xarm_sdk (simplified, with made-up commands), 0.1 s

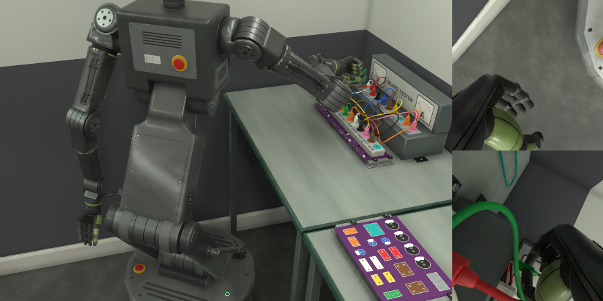R 531 -525 913, 3 -96 -27, 100 4 -5, 0, tips 17 35 106, 18 56 110, 6 45 63, -10 43 56, -22 42 51. L -161 304 439, -69 -32 -65, -40 -58 71, 36, tips 15 -21 124, 21 -72 126, 4 -73 125, -12 -73 122, -27 -75 109. Base. Camera -1161 -594 1668, 78 29 -55, 35 -94 -1
right.set_servo_cartesian([530.6, -524.9, 912.9, -168.9, 74.1, 103.2])
right.set_gripper_position(3)
right.move_thumb(17.0, 35.1, 106.2)
right.move_index(18.3, 56.3, 109.6)
right.move_middle(6.1, 44.7, 62.8)
right.move_ring(-9.8, 42.8, 56.1)
right.move_little(-21.8, 41.7, 51.0)
left.set_servo_cartesian([-161.3, 303.5, 438.8, 132.8, 15.9, -50.8])
left.set_gripper_position(319)
left.move_thumb(15.3, -21.3, 124.5)
left.move_index(21.0, -72.3, 125.6)
left.move_middle(4.1, -72.5, 125.2)
left.move_ring(-12.4, -73.0, 121.7)
left.move_little(-27.2, -75.4, 109.2)
base.move(0.0, 0.0, 0.0)

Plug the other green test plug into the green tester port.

right.set_servo_cartesian([530.1, -524.2, 905.7, -174.4, 71.6, 97.9])
right.set_gripper_position(0)
right.move_thumb(19.5, 49.7, 98.7)
right.move_index(21.8, 41.3, 99.6)
right.move_middle(6.1, 44.6, 62.9)
right.move_ring(-10.2, 43.3, 55.8)
right.move_little(-22.1, 41.6, 51.1)
left.set_servo_cartesian([-161.4, 303.4, 438.7, 132.8, 15.9, -50.8])
left.set_gripper_position(324)
left.move_thumb(15.4, -21.1, 124.5)
left.move_index(21.0, -72.4, 125.7)
left.move_middle(4.1, -73.2, 125.2)
left.move_ring(-12.5, -72.9, 121.7)
left.move_little(-27.2, -76.0, 109.5)
